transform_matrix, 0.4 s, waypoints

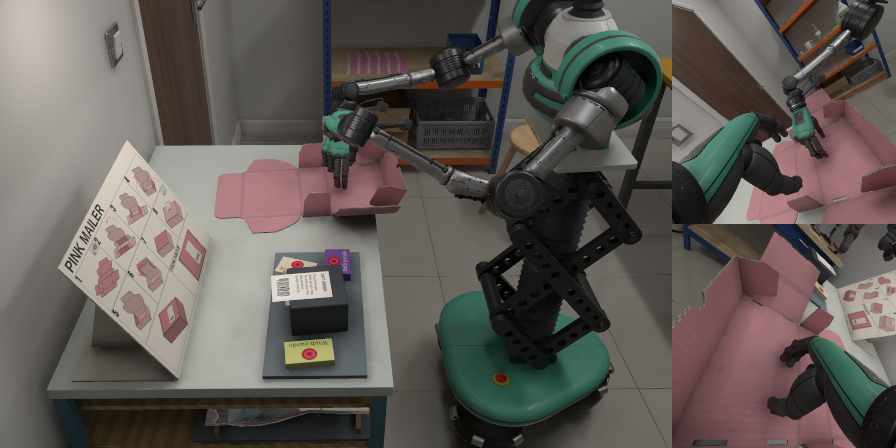R 550 -42 17, 0 0 -100, 18 98 0, 58, tips 15 11 124, 24 86 125, 6 83 125, -10 40 64, -21 39 59. L 547 111 190, 9 -38 -92, -20 90 -39, 64, tips 15 -7 125, 23 -86 125, 6 -85 125, -10 -40 66, -21 -39 60. Base. Camera 575 1402 901, 0 -81 -58, -100 0 0
right matrix: -0.983 0.182 -0.003 0.550 0.182 0.983 -0.002 -0.042 0.002 -0.002 -1.000 0.017; gripper: 0.058; thumb: 0.015 0.011 0.124; index: 0.024 0.086 0.125; middle: 0.006 0.083 0.125; ring: -0.010 0.040 0.064; little: -0.021 0.039 0.059
left matrix: -0.977 -0.197 0.086 0.547 -0.214 0.899 -0.383 0.111 -0.002 -0.392 -0.920 0.190; gripper: 0.064; thumb: 0.015 -0.007 0.125; index: 0.023 -0.086 0.125; middle: 0.006 -0.085 0.125; ring: -0.010 -0.040 0.066; little: -0.021 -0.039 0.060
base: 0.000 0.000 0.000

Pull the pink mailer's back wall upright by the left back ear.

right matrix: -0.983 0.180 -0.019 0.547 0.181 0.983 -0.017 -0.047 0.016 -0.020 -1.000 -0.001; gripper: 0.062; thumb: 0.015 0.010 0.124; index: 0.024 0.085 0.125; middle: 0.006 0.085 0.125
left matrix: -0.986 -0.156 0.065 0.577 -0.167 0.961 -0.221 0.121 -0.028 -0.229 -0.973 0.160; gripper: 0.050; thumb: 0.015 -0.013 0.125; index: 0.023 -0.078 0.125; middle: 0.006 -0.078 0.126; little: -0.021 -0.039 0.059
base: 0.000 0.000 -0.001
